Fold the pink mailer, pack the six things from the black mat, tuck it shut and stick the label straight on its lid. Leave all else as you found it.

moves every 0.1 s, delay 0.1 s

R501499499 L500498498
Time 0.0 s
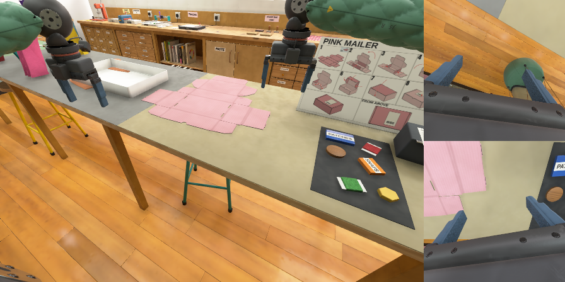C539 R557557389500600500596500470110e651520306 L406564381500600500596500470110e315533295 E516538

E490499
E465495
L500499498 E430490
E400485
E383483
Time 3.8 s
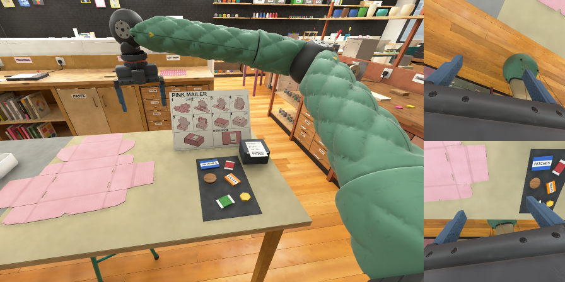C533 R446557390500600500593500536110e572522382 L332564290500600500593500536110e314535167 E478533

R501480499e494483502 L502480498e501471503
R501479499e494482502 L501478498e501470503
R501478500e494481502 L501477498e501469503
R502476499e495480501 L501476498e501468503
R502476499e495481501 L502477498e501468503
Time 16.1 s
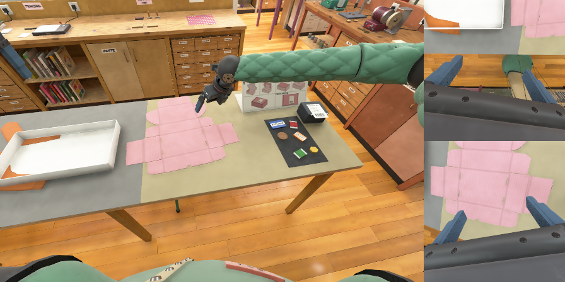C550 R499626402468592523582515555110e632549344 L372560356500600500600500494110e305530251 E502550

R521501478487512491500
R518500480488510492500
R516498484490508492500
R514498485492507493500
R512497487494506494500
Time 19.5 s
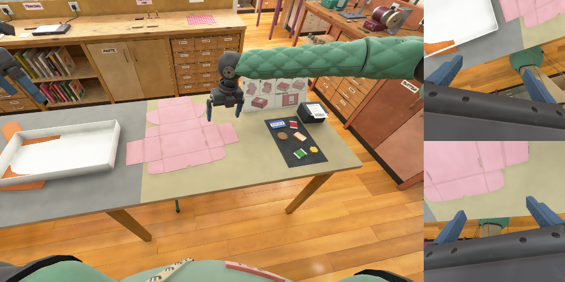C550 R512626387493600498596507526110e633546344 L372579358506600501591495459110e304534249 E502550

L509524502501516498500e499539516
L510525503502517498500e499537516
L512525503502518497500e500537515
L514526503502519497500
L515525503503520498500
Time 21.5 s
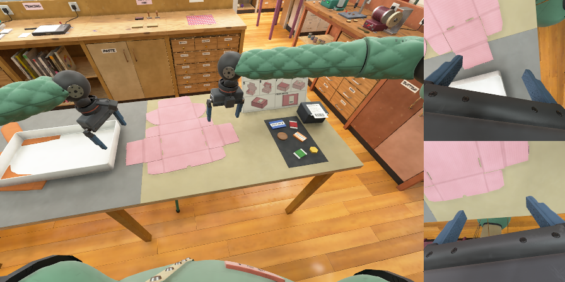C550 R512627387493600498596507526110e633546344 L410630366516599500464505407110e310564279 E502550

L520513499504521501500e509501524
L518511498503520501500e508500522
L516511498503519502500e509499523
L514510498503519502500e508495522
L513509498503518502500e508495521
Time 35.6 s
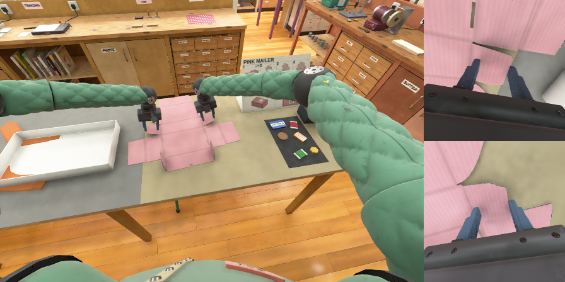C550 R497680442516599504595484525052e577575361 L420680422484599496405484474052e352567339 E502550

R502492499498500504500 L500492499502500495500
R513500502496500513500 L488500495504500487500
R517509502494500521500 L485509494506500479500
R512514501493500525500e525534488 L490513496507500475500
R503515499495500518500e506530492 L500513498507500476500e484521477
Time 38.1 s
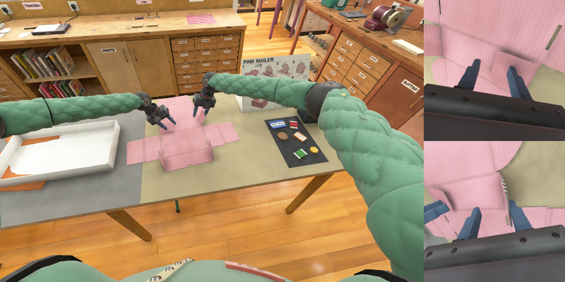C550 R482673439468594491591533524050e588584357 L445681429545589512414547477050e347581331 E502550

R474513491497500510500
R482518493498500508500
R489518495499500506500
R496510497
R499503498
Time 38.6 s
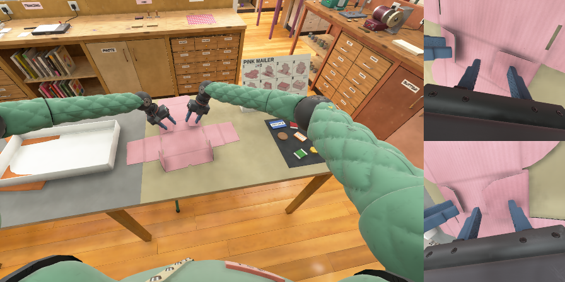C550 R472681436455589488586546523050e583595355 L445681429545589512414546477050e347581331 E502550

hold
hold
R507488501501500495500e489489506 L495488497499500505500
R515478503503500489500e492475510 L488478495497500511500
R524475506505500483500e491466512 L478476493495500517500
R530482503507500480500 L473483490492500519500
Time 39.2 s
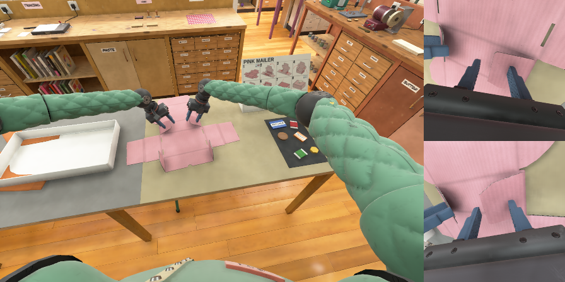C550 R475677436462592490589539524050e584590356 L443677428538592511411540476050e346576332 E502550

R527488490511501485500 L477492494485502514500
R523494472515501492500 L486500499476503506500
R522499458517502496500 L492505502469503501500e547516536
R523497453520502497500 L493505503465504499500e559521541
R523497451521502497500 L492503503463504499500e570527542
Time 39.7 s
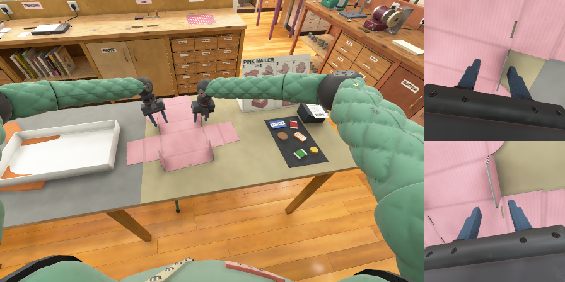C550 R487673428483598511596513526050e597575357 L433675427520596479405514472050e356573341 E502550

R520497454519502497500 L492502502466504499500e575533539
R515496464514501497500 L494500501474503499500e567530530
R509497476509501498500 L496499500483502500500
R505498489 L497498499492501500500
R502499494501500500500
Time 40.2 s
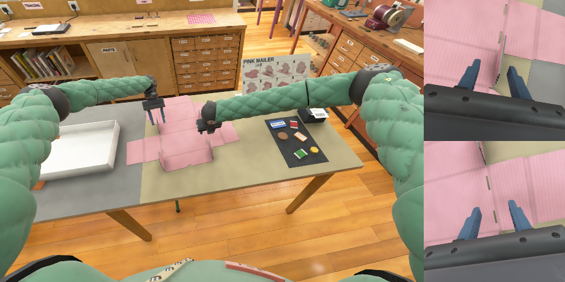C550 R495671408489591540597501526050e611569352 L429677429519573434404501474050e380583354 E502550

hold
hold
R503501490503500501482 L501499498500500501482
R506503479507500502500 L501500497
R509505466511500503500e517519489 L500501496
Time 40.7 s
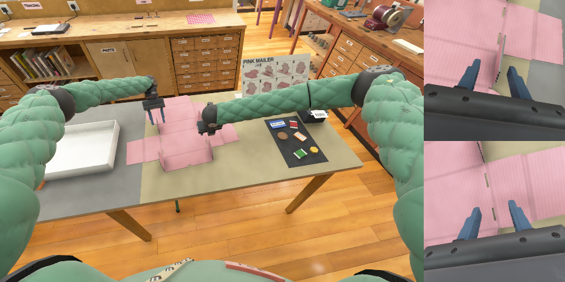C550 R495672406489590542597500526047e613570351 L429677429519571432403501474050e383584355 E502550

R511504459514500504500e518524486 L499502495
R511505453516500504500e520530483 L499503495
R511505455515500504500e519532482 L500503495
R509505463512500503500e514527485 L500502496
R507504471509500503468e509521488 L500501497500501500468
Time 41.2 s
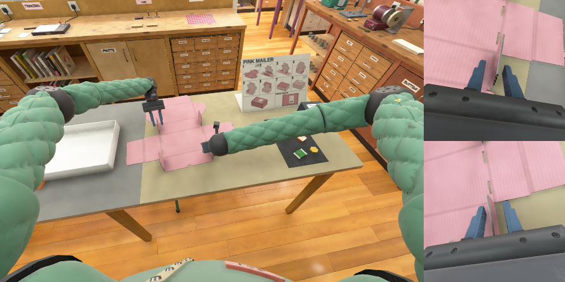C550 R500674386484577562597500526032e624582343 L428679428518571432403500474032e381584355 E502550

R503501485506500502500
L501499499500500500500
hold
R501498500499500500500 L501498498501500500500
R503496501495500499500 L504497498504500501500
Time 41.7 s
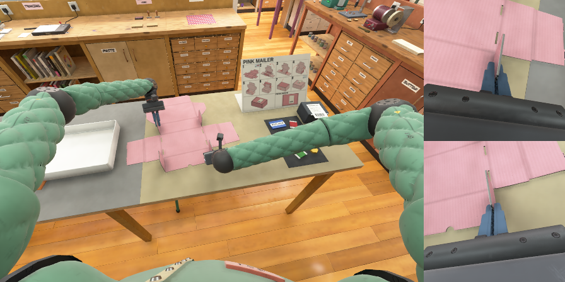C550 R501676379482571568597500526002e627588340 L428680427518571432403500475003e382585355 E502550

R505492504491501497500 L508495497508500503500
R507489507487501496500 L511494496513501504500
R507487509485501496500 L512493495515502504500
R507487513482502496500e492467512 L515493494517502504500e487485497
R507487516480503495500 L517492493518502504500
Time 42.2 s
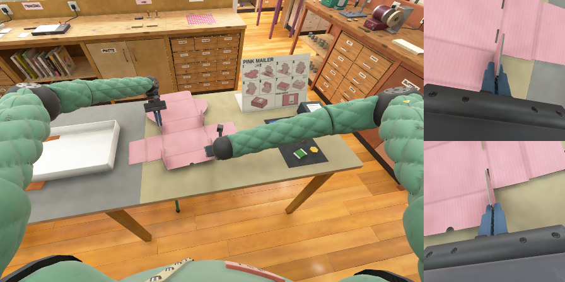C550 R504672381486583554597499525002e627578342 L431678426514582445403500475002e373579352 E502550

R507488520479503495500 L520492492520503505500
R507491522478503496500 L521493491521503505500
R508494524478503496500 L524493489522504505500
R509496524478504496500 L525494488523504505500e493488497
R510501522479504496500 L526495487524504505500e496489499
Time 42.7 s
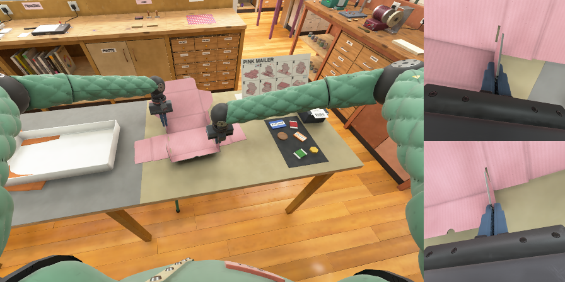C550 R509668390498599516597499523002e622564348 L440675424504598481403499477003e361568346 E502550

R511506521480504496500 L527496486524504505500e500493501
R512510518481504497500 L527498486524504505500
R514513514483504497500 L527498487524505504500
R515513510487503498500 L525500487523505504500
R515512506490503498500 L523500488522504504500
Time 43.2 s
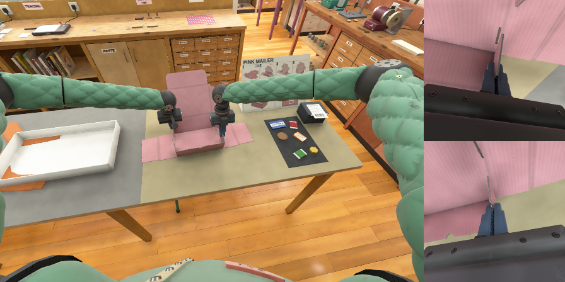C550 R515670400504597478598500518002e614567352 L451674419495596526402500480003e358564345 E502550

R515509501e496510500 L522501489522503504500
R514506498500502500500e501505499 L520501490520503504500
R514504496e504505498 L517501491518503504500
R512503497502502500500e503506498 L515501493516502503500
R510503497e503504498 L513501494514502502500
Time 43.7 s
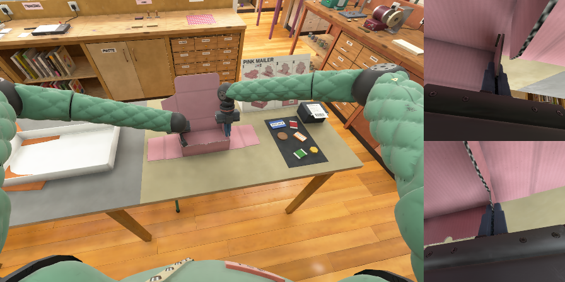C550 R522672401505594467599500515002e614569352 L460675414491580560401500484002e360571345 E502550

R508503498 L511501495512502502500
R505503498 L507501496
L505501498
R501503499501501501500
hold
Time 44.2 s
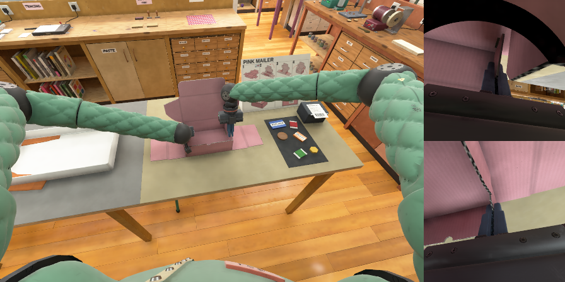C550 R525672401505595468599499514002e617568351 L464675412490571570401500486002e362575346 E502550

hold
R501503499502500500523
hold
hold
hold
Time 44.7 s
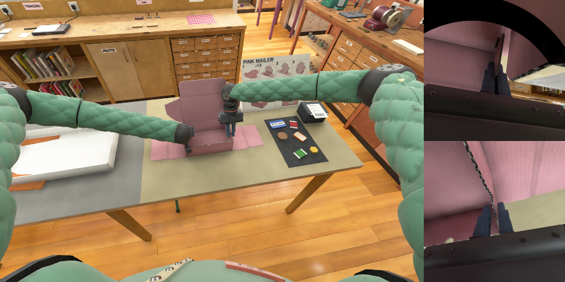C550 R525673401505595468599500514024e617568351 L464675412491571570401500487002e362575346 E502550

R500496498
R500489499
R502480501
R509467504501500501500
R518460508502500503475e515482495
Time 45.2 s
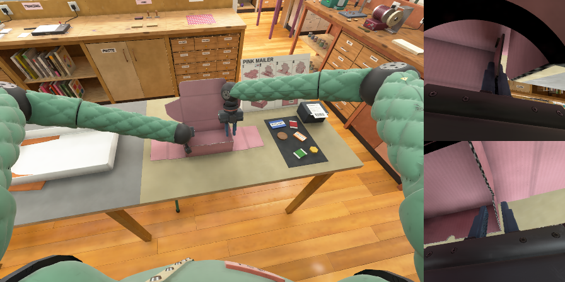C550 R525669401505595469599500514025e618567350 L464675412491571570401500487002e362575346 E502550

R535469513505501506500e530487486
R551488516508501509500e541500477
R559501517509500511500e543508473
R561503519509500511500e542510470
R558504518509500510500e537511471 L498502500504499500500
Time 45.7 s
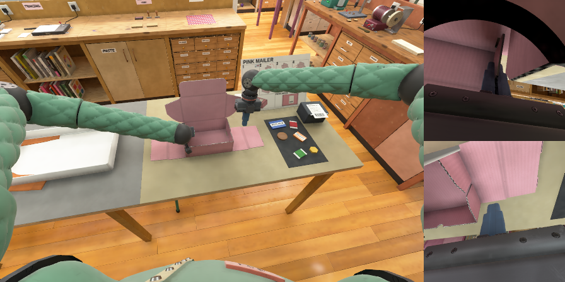C550 R544659408493597479599510514000e637561339 L464675412491571570401500487002e362575346 E502550

R556506517509501510500e533511472 L497502500504499499500
R549513515508501511500 L496502499504500496500
R540522513507501512500 L496501499505500494500
R525532507503500513500 L495502499505500493500
R512536503500500513500 L495502499505500493500
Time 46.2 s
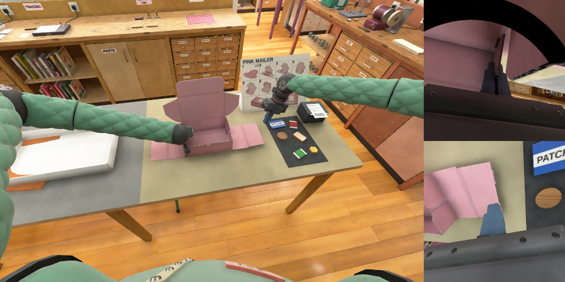C550 R571665417474596493595527515000e655567323 L463675412495570571401506487002e358576344 E502550

R502533501499500511500e492530500 L495502500505499494500
R496523499499501507500 L497502500504499496500
R486509497
R478498495500500501515
R476488495500500502500
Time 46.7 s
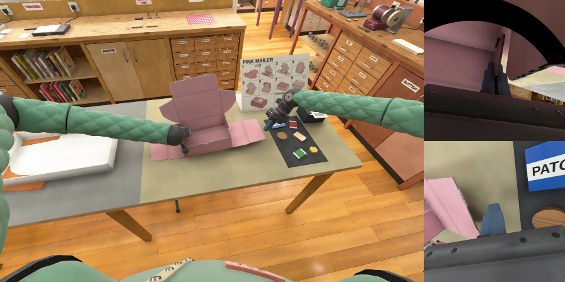C550 R572679417459591492590542514000e655579320 L462675412501570571402515487002e354577341 E502550

R479482494500500505540 L499501500504499502500
R480477495498500510530 L501501500503499505500
R474474494497499517538e496512500 L506500502504500507500
R469479495497501523500 L505501502503500507500
R461483495498503526500 L504501502503500508500e519501514
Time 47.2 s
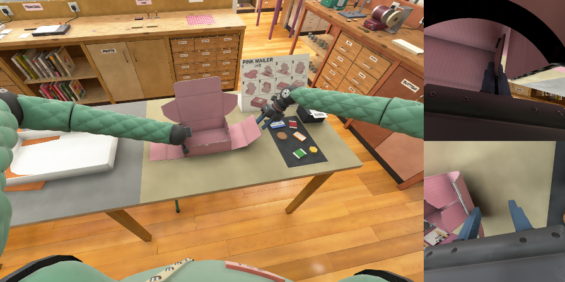C550 R561670416446584491583554514062e655580320 L462675412495571570401507486003e358576344 E502550

R453491495500504524500
R449493496502506520500 L501501501
R448496497504507513500e485527503
R450498498505508507500e484517508 L499501500504500501500
R453499500507509500500e484504514
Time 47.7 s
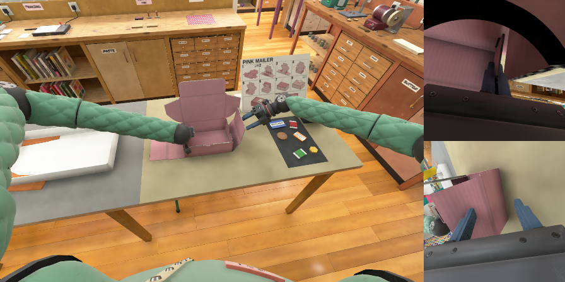C550 R538665414419559498559580510069e652594316 L463675412491571570401500487002e361575346 E502550

R458501500508509494500e484490520
R466501501509508487500e483474528
R473502501509506481500e479469532
R478504500509503476500e473461537
R487507498507501472493e467458539
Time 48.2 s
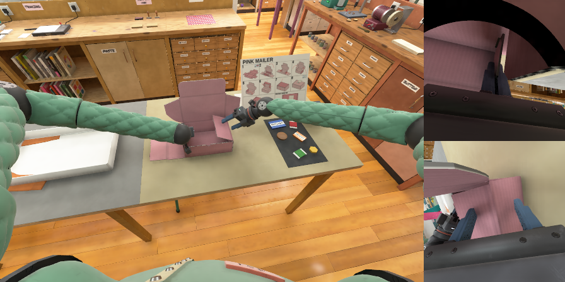C550 R519666415429569517571570512069e647585326 L464675412491571570401500487002e361575347 E502550

R494509498506501469500e462462538
R499511499506500468485e458472535
R502514499506500470500e457481531
R503516499505500473492
R505520499504500478500
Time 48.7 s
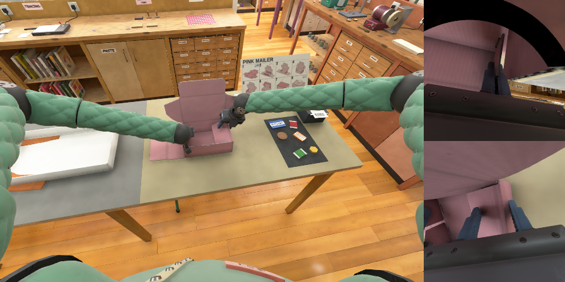C550 R517671415473592527596524517051e631566343 L464675412491571569401500486002e362575346 E502550

R504522499502500486497
R504522499500500493500
R504519498500500497500
R503513498
hold
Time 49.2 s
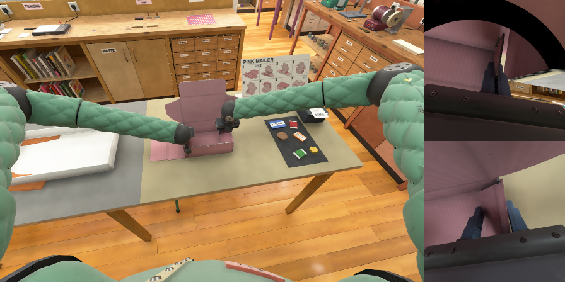C550 R519681416495595531599500517041e621567349 L464675412491571570401500487002e362575346 E502550

hold
hold
R505499500500500500487e496500502
R509499500500500500472
R511498501
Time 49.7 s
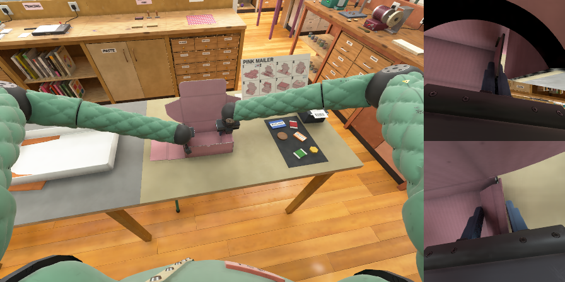C550 R520683416495595531599500517033e621568349 L464675411491571570401500487002e362575346 E502550

R510498501500500499490
R507498500500500499490
R504499500500500499491
R502499500501500499479
hold
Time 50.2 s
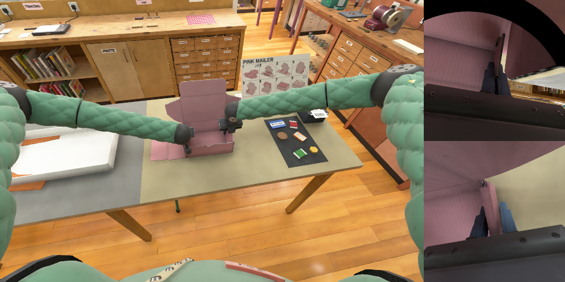C550 R522682416494595530599501516021e623567348 L464675412491571570401500487002e362575346 E502550

hold
hold
hold
R500498499500500500500 L500498499500500500500
hold
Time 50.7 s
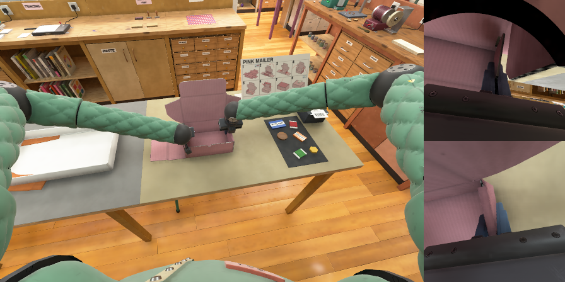C550 R522682416495595531599500515009e623567348 L464675411491571569401500487002e362575346 E502550

R500498498
hold
hold
R500502498500498501500
R499506498500497501500 L501499500
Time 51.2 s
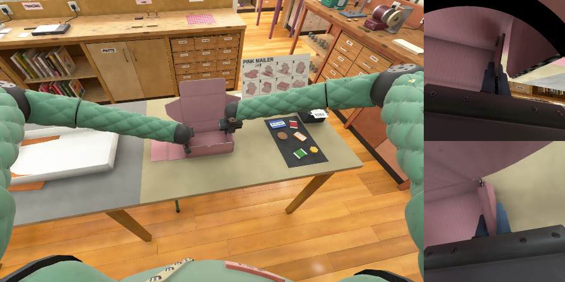C550 R522682416496595531599500515009e623567347 L464675411492572569401500487002e362574346 E502550

R499508498500497501500
R499511498
R499512498
R499513498
hold
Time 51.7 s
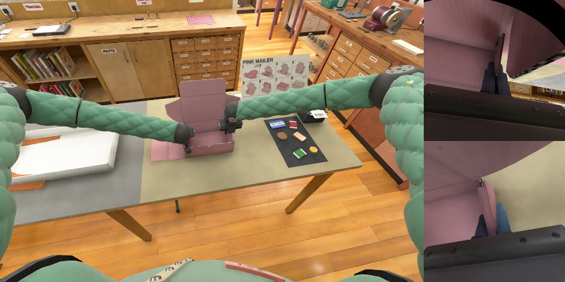C550 R522683417495595531599500516009e622568348 L464675412491572569401500487002e362575347 E502550

hold
R500508498 L501498501502500500523
R500505498 L501497500
L501489499
R499504498 L500478497
L495462488501497500500
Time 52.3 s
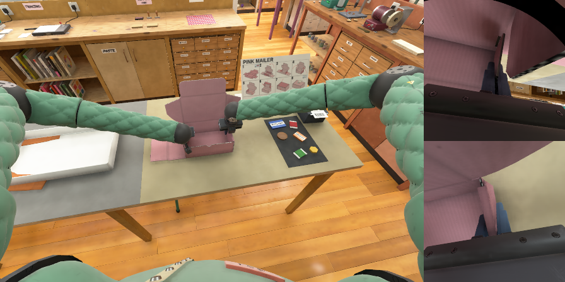C550 R522683417495595531599500516009e623568348 L464674411491572569401500487002e362574347 E502550

L489451477500493499495
L476456462497485499500e482482489
L463472454495477500500e482491487
L458482454493471500500e484498487
L459489459492466498500e486505487
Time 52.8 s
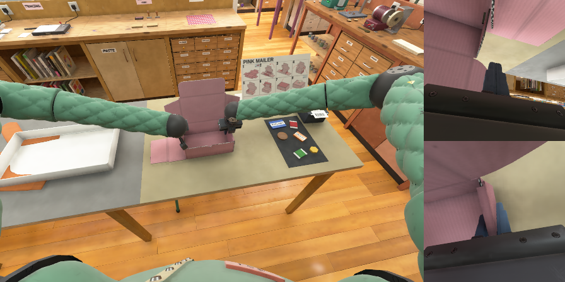C550 R522683417494595531598500518009e623568348 L454655398478575563405499468000e353565341 E502550

L466494469491459495500e493511492
R502504498 L473498478490453493500e499513497
L478500484490449491500
L480500486490448491500
L481502486490449491500
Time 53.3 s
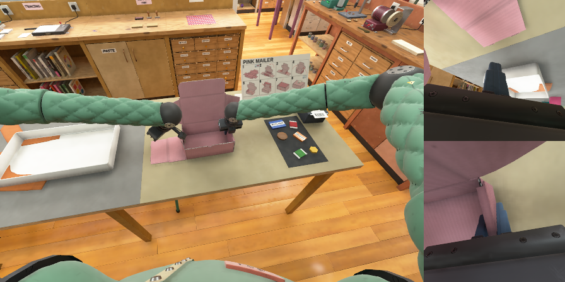C550 R522683417494595531598501518009e623568348 L437653385454586522452497413000e347570336 E502550

L482502488491450491500e490513487
L484502492494450490500e487509484
L485502496497450490500
L484503499502450490500
L484505502507451491500
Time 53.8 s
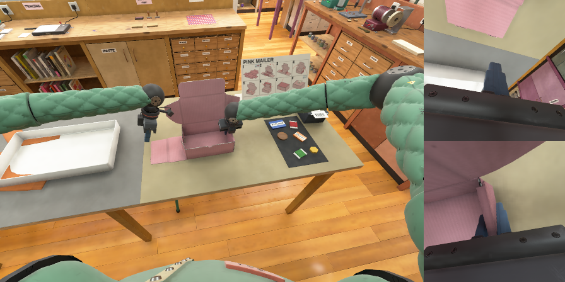C550 R522683417494595531598500518009e623568347 L428654380474593474538485409000e339576326 E502550

L484506506509449491500
L485507508510449491500e476501465
R502504498499500501500 L486508509510450491500e478499466
R502504498499500502500 L488509510510452491500e481499468
R502504498499500504500 L489514509508458491500e485504471
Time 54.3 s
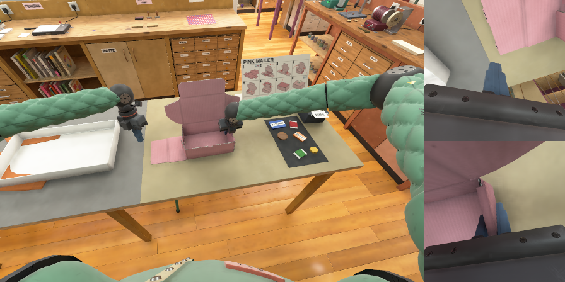C550 R523683417494595531598501518009e624568347 L420658384513597482594482471000e325576307 E502550

R502504498498500506500 L491519508507466490500e489506476
R502504498498500508500 L495530504505480488500
R502504498498500508500 L499537502504493488500
R502504498498500507500e503507497 L502535500503499490500
R502504498499500504500 L505525500502500493500
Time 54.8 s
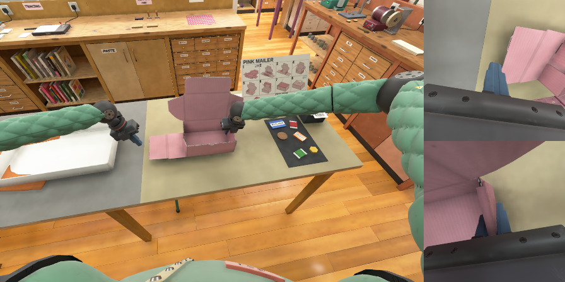C550 R523683417483594529598512518009e629570345 L416671388536593502592464517000e319579294 E502550

R501504498499500502500 L513511501
R501504498 L523500502501500498515
L525488504501500498500
R501504498500500498500 L523482503501500496540
R500504498500500495500 L521476503502500490539
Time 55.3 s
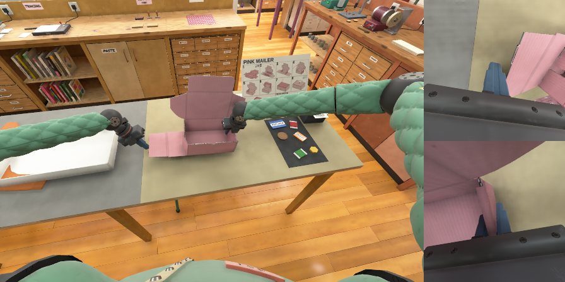C550 R523683417480594528597516518009e630570344 L423676389543590504589456516003e321584297 E502550

R495504496501500493500 L526474504504500483540
R496504496501500493500 L531479507506498478528e502510498
R498504497501500493500 L538483509508497475500e506518500
R499504497500500496500 L545489512509495477500e511526505
L548494515509493482500e515530510
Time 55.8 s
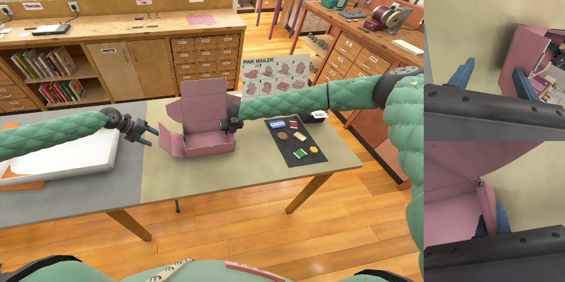C550 R523683417493595531598501518009e624568347 L437665392568572511571431514070e321586294 E502550

L549497516508492489500e519526519
L547498516507492496500
L541500515506492503500
L535501513505492508500
L529501511504493513500
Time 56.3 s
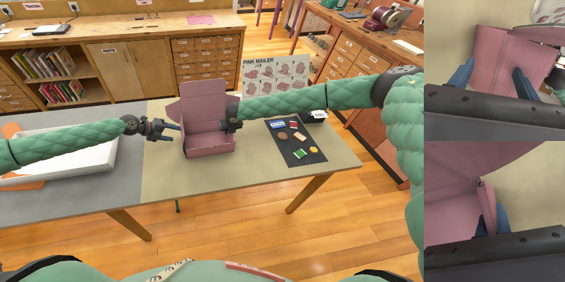C550 R523683417494595531598500518009e624568348 L460664400576558529557419512070e328595303 E502550

R499504497499499500500 L523502509502494518500
R499504497 L519504508501496522500
L514505505498498527500
L508508502496500531492
L503510499494500532500e537494545
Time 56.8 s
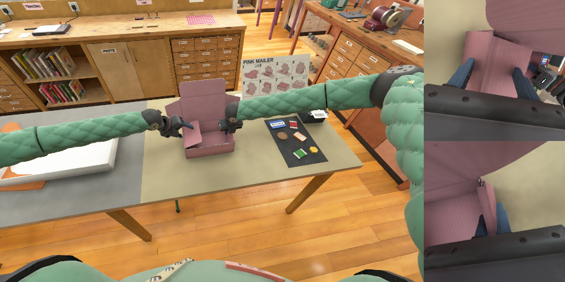C550 R523683417494595531598500518009e623568348 L471666405551578537579441514070e339596318 E502550

L500513498494501531480e538494543
L497515497494501530500e539495540
L498517497495501525493e537499534
L497521497496501518500
L498524497497501511497
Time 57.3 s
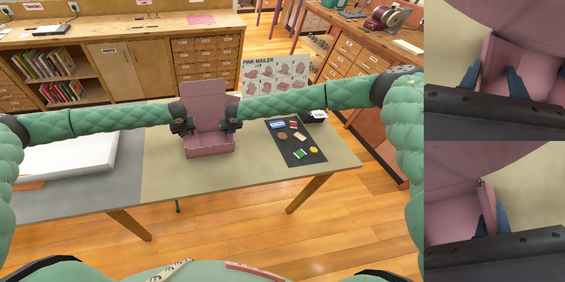C550 R523683417495595531598500518009e623568348 L470673404505595530598490516045e356592336 E502550

L497521496
L498517496
L498508497
hold
hold
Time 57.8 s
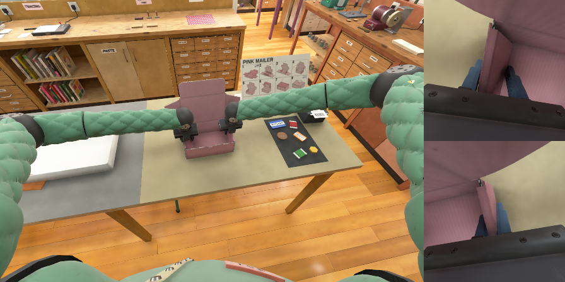C550 R522683417494595531598500518009e623567348 L469681404496596528599499516042e360595338 E502550

hold
L496499498500500501486
L493499498500500501472
L491498498
L491497498
L493499497
